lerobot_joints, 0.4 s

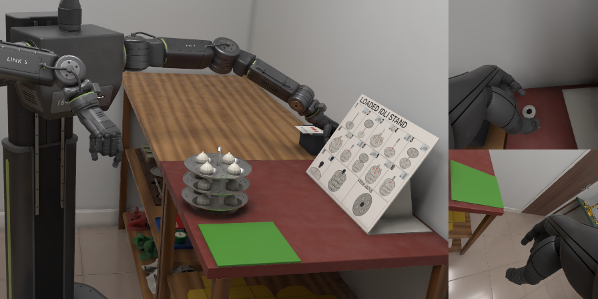R joints 123 57 -118 119 77 -56 52, 513 -190 205, 0 -1 -100, 96 27 0, 28, tips 13 11 104, 12 67 105, 5 37 62, -8 34 56, -18 33 50. L joints 95 77 -123 55 71 -31 92, 505 731 63, 46 -6 -88, -12 -99 0, 27, tips 13 -12 104, 13 -66 105, 5 -36 63, -8 -34 56, -18 -33 50. Torso joints 716. Base. Camera 1566 -931 703, -65 69 -33, 70 71 9
{"right_j1.pos": 122.6, "right_j2.pos": 56.9, "right_j3.pos": -118.1, "right_j4.pos": 118.7, "right_j5.pos": 76.5, "right_j6.pos": -56.0, "right_j7.pos": 51.6, "right_grip.pos": 35, "right_thumb_x.pos": 13.0, "right_thumb_y.pos": 10.9, "right_thumb_z.pos": 104.3, "right_index_x.pos": 12.4, "right_index_y.pos": 67.2, "right_index_z.pos": 105.3, "right_middle_x.pos": 5.1, "right_middle_y.pos": 36.7, "right_middle_z.pos": 62.2, "right_ring_x.pos": -8.0, "right_ring_y.pos": 33.6, "right_ring_z.pos": 55.8, "right_little_x.pos": -17.7, "right_little_y.pos": 32.8, "right_little_z.pos": 49.9, "left_j1.pos": 94.8, "left_j2.pos": 76.9, "left_j3.pos": -123.1, "left_j4.pos": 55.3, "left_j5.pos": 71.5, "left_j6.pos": -30.7, "left_j7.pos": 92.5, "left_grip.pos": 33, "left_thumb_x.pos": 12.6, "left_thumb_y.pos": -12.0, "left_thumb_z.pos": 104.4, "left_index_x.pos": 12.6, "left_index_y.pos": -66.3, "left_index_z.pos": 105.3, "left_middle_x.pos": 4.8, "left_middle_y.pos": -36.2, "left_middle_z.pos": 62.6, "left_ring_x.pos": -8.3, "left_ring_y.pos": -33.5, "left_ring_z.pos": 55.6, "left_little_x.pos": -18.1, "left_little_y.pos": -32.8, "left_little_z.pos": 50.2, "t1.pos": 715.7, "forward.pos": 0.0, "left.pos": 0.0, "turn_left.pos": 0.0}

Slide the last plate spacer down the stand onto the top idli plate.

{"right_j1.pos": 122.6, "right_j2.pos": 56.9, "right_j3.pos": -118.1, "right_j4.pos": 118.7, "right_j5.pos": 76.5, "right_j6.pos": -55.9, "right_j7.pos": 51.6, "right_grip.pos": 36, "right_thumb_x.pos": 13.1, "right_thumb_y.pos": 10.8, "right_thumb_z.pos": 104.3, "right_index_x.pos": 12.4, "right_index_y.pos": 67.4, "right_index_z.pos": 105.3, "right_middle_x.pos": 5.1, "right_middle_y.pos": 36.7, "right_middle_z.pos": 62.4, "right_ring_x.pos": -8.1, "right_ring_y.pos": 33.6, "right_ring_z.pos": 55.9, "right_little_x.pos": -17.5, "right_little_y.pos": 32.9, "right_little_z.pos": 49.9, "left_j1.pos": 92.5, "left_j2.pos": 76.2, "left_j3.pos": -123.6, "left_j4.pos": 54.7, "left_j5.pos": 70.7, "left_j6.pos": -28.3, "left_j7.pos": 95.1, "left_grip.pos": 23, "left_thumb_x.pos": 12.6, "left_thumb_y.pos": -18.0, "left_thumb_z.pos": 104.4, "left_index_x.pos": 12.6, "left_index_y.pos": -61.3, "left_index_z.pos": 105.3, "left_middle_x.pos": 4.8, "left_middle_y.pos": -36.7, "left_middle_z.pos": 62.4, "left_ring_x.pos": -8.2, "left_ring_y.pos": -33.7, "left_ring_z.pos": 55.0, "left_little_x.pos": -17.8, "left_little_y.pos": -32.5, "left_little_z.pos": 50.5, "t1.pos": 715.7, "forward.pos": 0.0, "left.pos": 0.0, "turn_left.pos": 0.0}
